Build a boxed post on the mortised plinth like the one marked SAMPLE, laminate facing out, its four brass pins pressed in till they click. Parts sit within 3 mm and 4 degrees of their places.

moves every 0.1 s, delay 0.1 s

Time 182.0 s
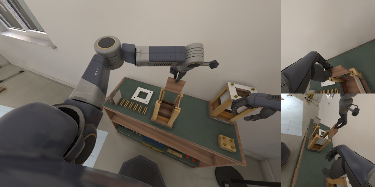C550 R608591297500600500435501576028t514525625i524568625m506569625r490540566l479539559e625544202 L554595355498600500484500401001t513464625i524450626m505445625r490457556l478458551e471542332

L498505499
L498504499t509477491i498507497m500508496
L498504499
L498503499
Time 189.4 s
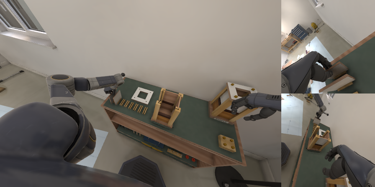C550 R608591297500600499435501576028t514525625i524568625m506569625r490540566l479539559e626544202 L437658382500600500592500462002t515463625i524446626m506445625r491460564l479461557e413573319

L500498499m500509496r500500497l500500498
L500493499l500500498e501495502
L499485499500501500500r500500497l500500498e498489501
L495474498500505500500r500500497l500499498e489482495
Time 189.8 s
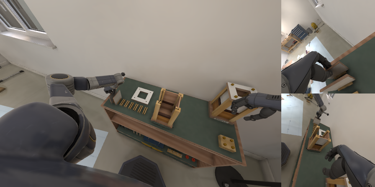C550 R608591297500600499435501576028t514525625i524568625m506569625r490540566l479539559e626544202 L437656382500600500592500461002t515462624i523446626m507446625r491460561l479460555e413572319

L490465496500510499500e481477488
L483457495500519499500r499499498l500499498e471469477
Re500500502 L479453493500527500500e467464467
L486456491500530500500e471465465
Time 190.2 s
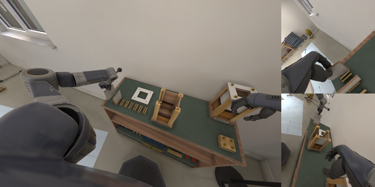C550 R608591297500600499435501576028t514525625i524568625m506569625r490540566l479539559e626544202 L431639380501600500581499442002t515462624i523446626m507446625r490460558l479459553e404561312

L499460491500531500500r500499499l500499499
L517467491500531500500
L532473491499531500500e495483488
L542477491499531500500r500499499e501483496
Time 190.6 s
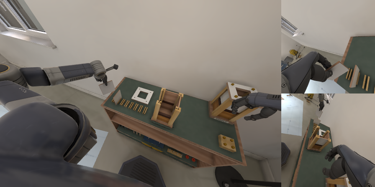C550 R609591297500600499435501576028t514525625i524568625m506569625r490540566l479539559e626543203 L435623377501600500545500411002t515462624i523446626m507446625r490459557l478458552e394548299

L548479490500531500500e503487500
L550481489500531500500e505491504
L549480490500530499500r500499499e505493506
L548480490500530499500e505504509
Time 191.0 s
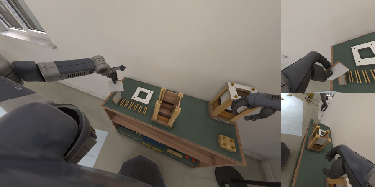C550 R608591297500600499435501576028t514525625i524568625m506569625r490540566l479539559e626543202 L456614373500600499499499400002t515462624i523446626m507446625r490458556l478458551e395542298

L549480490500531500500e505513513
L549481491500531500500e508510516
L548480491500531499500e514504519
L549480490500531499500
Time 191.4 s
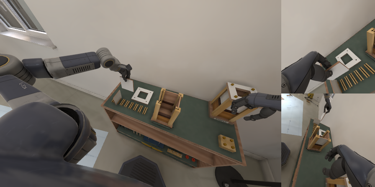C550 R608591297500600499435501576028t514525625i524568625m506569625r490540566l479539559e626543202 L478605369500600499453499412002t515462624i523446626m507446625r490457556l478458551e398545303

L549480490500531500500
L548481490500531500500
L547481489500531500500e528508527
L545483487500531500500e531507526
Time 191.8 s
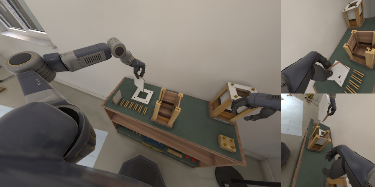C550 R608591297500600499435501576028t514525625i524568625m506569625r490540566l479539559e626543202 L500596365500600499418499443002t515462624i523446626m507446625r490457556l478458551e407548314

L542485484500531500500e532509524
L538488481500531499500e534509522
L535490478500531499500
L532492476501530500500
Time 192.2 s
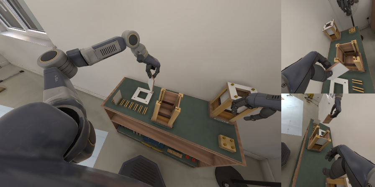C550 R608591297500600499435501576028t514525625i524568625m506569625r490540566l479539559e625543202 L518591358500600499401500488002t515462624i523446626m507446625r490457556l478458551e421551325

L530495474501530500500
L526499476500527499500e534507512
L520503480500522500500e528503508
L511508488500513500500
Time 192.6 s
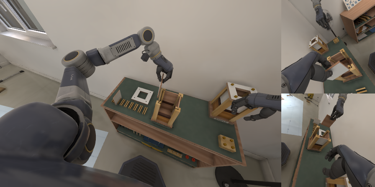C550 R608591297500600499435501576028t514525625i524568625m506569625r490540566l479539559e625543202 L531589348500600500405500530002t515462624i523446626m507446625r490457556l478458551e436555332

L503511495500505500500
L499508499
hold
hold
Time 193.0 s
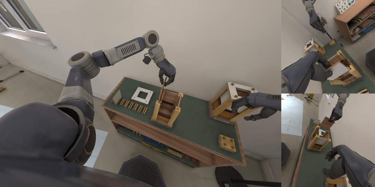C550 R608591297500600500435501576028t514525625i524568625m506569625r490540566l479539559e625543202 L534593346499600500408500538002t515462624i523446626m507446625r490457556l478458551e440557333

L499499499
Lt503482494m498509496
L499501499500500499500
L499504499500500497500
L499505500500500497500
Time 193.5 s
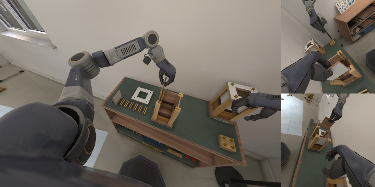C550 R608591297500600499435501576028t514525625i524568625m506569625r490540566l479539559e625543202 L534593346500600500408500538002t516462625i523446626m506446625r490457556l478458551e440557333

L499505500
L499505499500500499500
L499505499
L499504499t502482493i498511495m500507496
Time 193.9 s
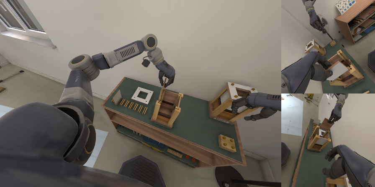C550 R608591297500600499435501576028t514525625i524568625m506569625r490540566l479539559e625543202 L534596346503600500408503538002t516462625i523445626m506446625r490457556l478458551e439560333

L499503499
L498502499
L498501499
hold
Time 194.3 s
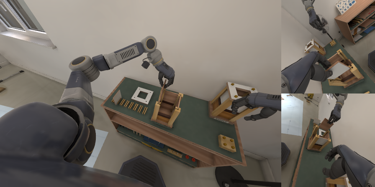C550 R608591297500600499435501576028t514525625i524568625m506569625r490540566l479539559e625543202 L534597346503600500408503538002t515462625i523446626m506445625r490457556l478458551e439561333

L499500499
hold
L499499499
L499496499
L499492499
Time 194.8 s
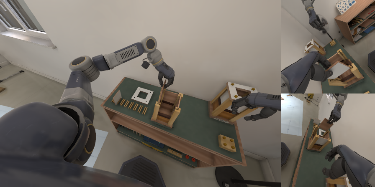C550 R608591297500600499435501576028t514525625i524568625m506569625r490540566l479539559e625543202 L534597346503600500408503538002t515462625i523446626m506446625r490457556l478458551e439561333

L499490499501501500500
L499491499502501500500
L499495498505500499500e496493499
L498499498508500498500
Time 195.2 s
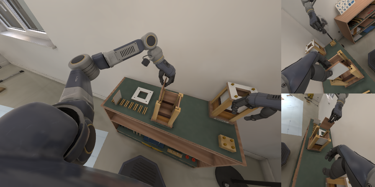C550 R608591297500600499435501576028t514525625i524568625m506569625r490540566l479539559e625543202 L534594346503600502408502539002t515462625i523446626m506446625r490457556l478458551e439559333

L498501498507501499500
L498501498505501499500
L499500499
hold
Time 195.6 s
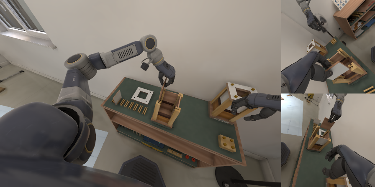C550 R608591297500600499435501576028t514525625i524568625m506569625r490540566l479539559e625543202 L534594346505599512408500540002t515462625i523446626m506446625r490457556l478458551e437558332

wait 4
L498500499
hold
L498499499
hold
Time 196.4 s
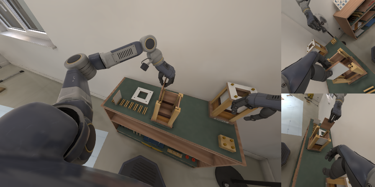C550 R608591297500600499435501576028t514525625i524568625m506569625r490540566l479539559e625543202 L534595346505599512408500540002t515462625i523446626m506446625r490457556l478458551e436558332

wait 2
L499500499499500500500
L500501499497500501500
L500501500495500501500
L500502500495500501500
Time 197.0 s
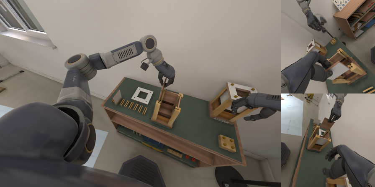C550 R608591297500600499435501576028t514525625i524568625m506569625r490540566l479539559e625543202 L534595346504599509408500540002t515462625i523446626m506446625r490457556l478458551e437558332

L499503500
L499504499
L499504499
L499503499
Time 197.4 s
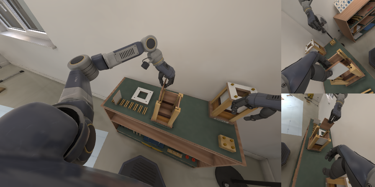C550 R608591297500600499435501576028t514525625i524568625m506569625r490540566l479539559e625543202 L534597346503600505408501540002t515462625i523446626m506446625r490457556l478458551e438560332

L499502499
L499502499
hold
hold
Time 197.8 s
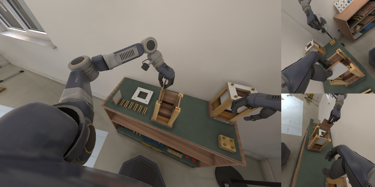C550 R608591297500600499435501576028t514525625i524568625m506569625r490540566l479539559e625543202 L534598346503600505408501540002t515462625i523446626m506446625r490457556l478458551e438561332

Li498510496m499508496r499501501
Li499509497r499502501
hold
Lr500502501
hold
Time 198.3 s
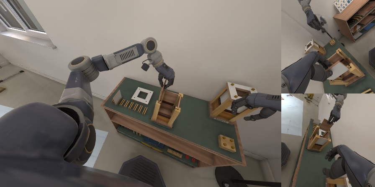C550 R608591297500600499435501576028t514525625i524568625m506569625r490540566l479539559e625543202 L534598346503600505408501540002t516462625i525445626m506446625r489459557l478458551e438561332

Lr500502501
Li497510496
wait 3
L498505500499500500500
L498513500e500505500
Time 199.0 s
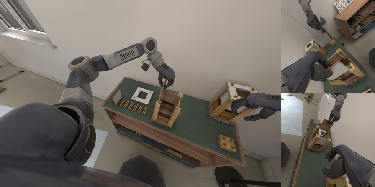C550 R608591297500600499435501576028t514525625i524568625m506569625r490540566l479539559e625543202 L534598346503600505408501540002t516462625i524446626m506446625r490461558l478458551e438561332

L498523500499500500500e501510500
L498531500e500516499
L499536500499499500500e500520498
L499537499e502521498
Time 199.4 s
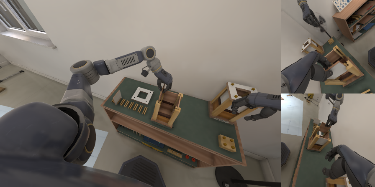C550 R608591297500600499435501576028t514525625i524568625m506569625r490540566l479539559e625543202 L534612346503600503408502540002t516462625i524446626m506446625r490461558l478458551e438568332

L498532499500500500500e502518498
L499524499e501513498
L499516499e502508499
L499509499
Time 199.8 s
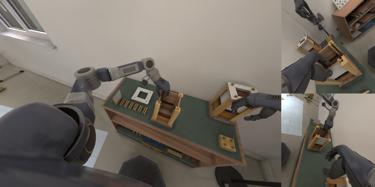C550 R608591297500600499435501576028t514525625i524568625m506569625r490540566l479539559e625543202 L534623346503600502408502540002t516462625i524446626m506446625r490461558l478458551e438573331

L499504499
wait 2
Lt501491497i499505498m500504498
L499498500t500499500i500501500m500501500
L499492499t500501500i500498500m500498500
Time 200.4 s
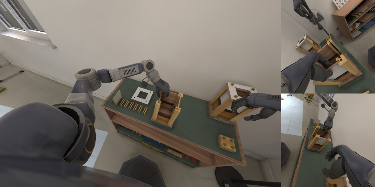C550 R608591297500600499435501576028t514525625i524568625m506569625r490540566l479539559e625543202 L534625346503600503408502540002t516463625i525445626m506445625r490461558l478458551e438574331

L497485499500499500500t500502500i500497500m500497500
L491477502500492500500t500503500i500496500m500496500
L484471505500484499500t500508500i500491500m500493500r500500502l500501501e478482496
L476471507500477499500i499491500m500492500l500502504e470480492
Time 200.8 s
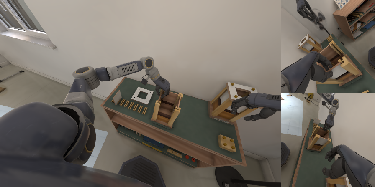C550 R608591297500600499435501576028t514525625i524568625m506569625r490540566l479539559e625543202 L532619347503600503406502535007t515465625i525442626m506442626r490461558l478458551e435571331

L470476509499471500500r500499505l500501503e466479488
L469484510499469500500l501502503e465479485
L469492510500469499500r501500503l501501504e468480484
L470500510500469499500r501500502l501501504
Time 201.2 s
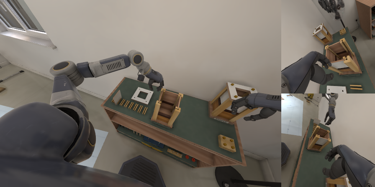C550 R608591297500600500435501576028t514525625i524568625m506569625r490540566l479539559e626543202 L521608351502600503400502494023t515472625i524434626m506435626r490461562l478460555e420561325

L470505510499469500500r500500502
L469508510499469500500i500501500
L469508510499468499500r500499501l500500501
L470508510499468499500r500499501e488490489
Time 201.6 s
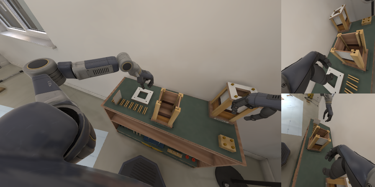C550 R608591297500600499435501576028t514525625i524568625m506569625r490540566l479539559e626543202 L507610356501600504414503449023t515472625i524434626m506434626r490461565l479461559e409555317

L470508510500469500500r500499501e494492493
L470508510500469500500e495500495
L470508510499468500500e498503498
L470508510499468500500e500504500
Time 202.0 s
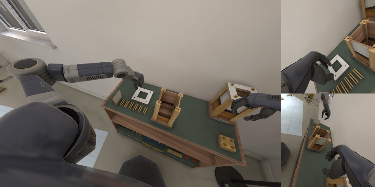C550 R608592297500600499435501576028t514525625i524568625m506569625r490540566l479539559e626544202 L494614361500600503448503415023t515472625i524434626m506434626r490460566l479461559e405553313

L470508510500469500500e500505501
L470508510500469500500e503506503
L470508510500468500500e504505505
L470508510500468499500e505505505
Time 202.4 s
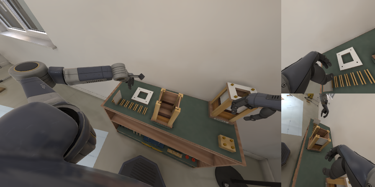C550 R608591297500600499435501576028t514525625i524568625m506569625r490540566l479539559e626543202 L479618366499600502500502400023t515472625i524434626m506434626r490460566l479461559e405555313

L470508511500469500500
L470510510499469500500
L470510510499469500500
L470517510500469500500e508513507
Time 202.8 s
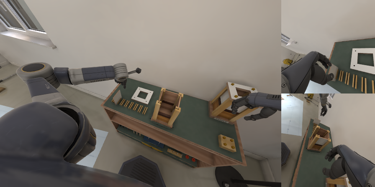C550 R608591297500600500435501576028t514525625i524568625m506569625r490540566l479539559e626543202 L467621370500600501542501409023t515472625i524434626m506434626r490460566l479461559e406558315

L469524510500469500500e509514507
L470532510500469500500e510519507
L472538510500470500500e512524507
L478538507500477500500
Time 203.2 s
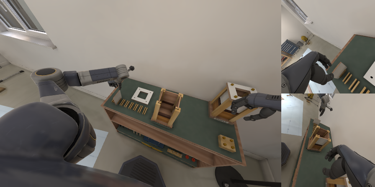C550 R608592297500600499435501576028t514525625i524568625m506569625r490540566l479539559e626544202 L453633375500600500579500439023t515472625i524434626m506434626r490460566l479461559e409566317

L485535504500486500500
L492526502500493500500
L497517500500497500500
L499508499
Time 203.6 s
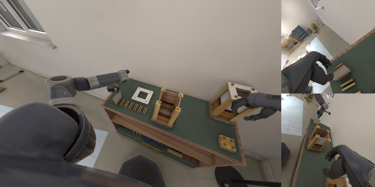C550 R608591297500600499435501576028t514525625i524568625m506569625r490540566l479539559e626543202 L446648377500600500592500461023t515472625i524434626m506434626r490460566l479461559e413575318

hold
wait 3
L500499499
L501499499
hold
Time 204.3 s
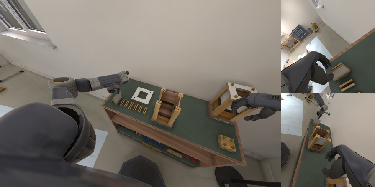C550 R608591297500600499435501576028t514525625i524568625m506569625r490540566l479539559e626543202 L446650377500600500592500461023t515472625i524434626m506434626r490460566l479461559e414577318

L500499499
hold
hold
L500507499t500493500i500507500m500506500
L502515499e505505502
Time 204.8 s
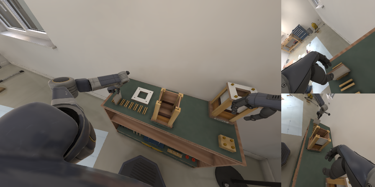C550 R608591297500600499435501576028t514525625i524568625m506569625r490540566l479539559e626543202 L446650377500600500592500461023t515472625i524435626m506434626r490460566l479461559e414577318

L502517499t500493499i500508499
L500513499t500493499i500508499m500506499
L499507499i500507500m500506500
hold
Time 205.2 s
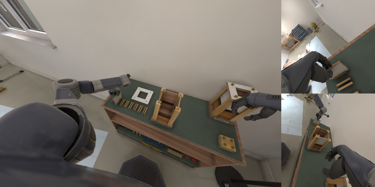C550 R608591297500600499435501576028t514525625i524568625m506569625r490540566l479539559e626543202 L447657377500600500592500461005t515464624i524444626m506443625r490460566l479461559e416580319

Lt500502500i500500499m500505500
Lt500495499i499505498m500501499
Lt501488496i498507497m500503497r500499498l500499498
Lt502480493i498509497m500505496r500500497l501500497
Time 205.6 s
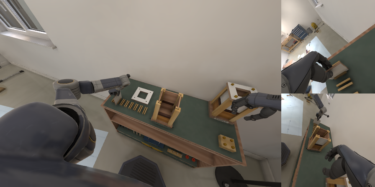C550 R608591297500600499435501576028t514525625i524568625m506569625r490540566l479539559e626543202 L447657377500600500592500461004t515465625i524446626m506445626r490460566l479461559e416580319

Lm499506497
Li498510496m499507497r500500497l501499497
Lr500500497l501500498
L500498499l500500498
L500493499r500500497l500500498
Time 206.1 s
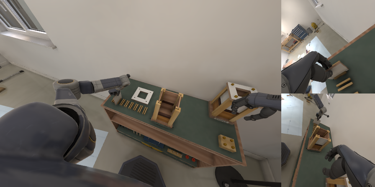C550 R608591297500600499435501576028t514525625i524568625m506569625r490540566l479539559e626543202 L447657377500600500592500461002t515463624i525446626m506446625r490460561l479460555e416580319

L501485498500501500500
L505475496500503500500r500499497l500499498
L512466492500506500500e495480502
L522460487500511500500
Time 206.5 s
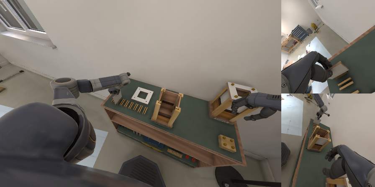C550 R608591297500600499435501576028t514525625i524568625m506569625r490540566l479539559e626543202 L448651377500600500591500460002t515463624i525447626m506445625r490460559l479460553e414577318

L530457482500515500500r499499499l500499499
L533456480500516500500e502478505
L533456481500516500500e504477506
L534457481500516500500r500499499l500499499e507479507
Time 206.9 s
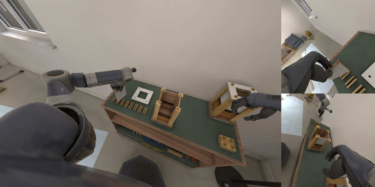C550 R608591297500600499435501576028t514525625i524568625m506569625r490540566l479539559e626543202 L460632370500600500581500442002t515463624i525447626m506445625r490459557l478459552e413567320

L533457481499516500500e510479508
L533457481499516500500e513472508
L534457480500516499500e513462506
L535459479500517499500e517462505
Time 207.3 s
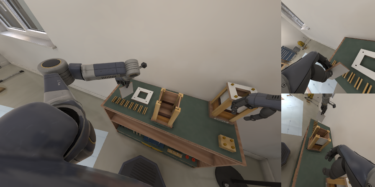C550 R608591297500600499435501576028t514525625i524568625m506569625r490540566l479539559e626543202 L478610361500600500562500421002t515463624i525447626m506445625r490458556l478458551e419551324

L537462478499519500500e519476506
L541467476499520500500e522488509
L544472475500521500500e526498512
L546478474500522499500e529493510
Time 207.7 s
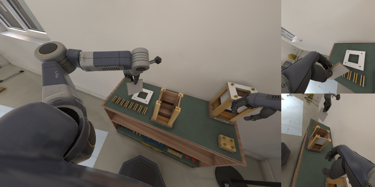C550 R608591297500600499435501576028t514525625i524568625m506569625r490540566l479539559e626543202 L495595351500600500536500407002t515463624i525447626m506445625r490458556l478458551e429544328

L547484473500523499500e530486507
L548490472500524500500e534490507
L549495471500524500500e535498508
L550497472499524499500e535502507
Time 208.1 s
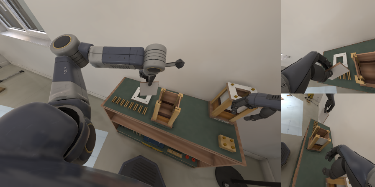C550 R608591297500600499435501576028t514525625i524568625m506569625r490540566l479539559e625543202 L514589341499600500505501400002t515463624i525447626m506445625r490458556l478458551e439540330

L549498473499524499500e535503505
L542502475500521499500e531504503
L533506480500517499500e524505502
L519510488500510499500
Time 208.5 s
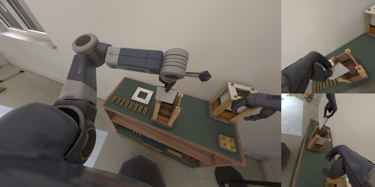C550 R608591297500600499435501576028t514525625i524568625m506569625r490540566l479539559e625543202 L536588330500600500470500405002t515463624i525447626m506445625r490458556l478458551e455541333

L506512495500504499500
L499508499
hold
hold
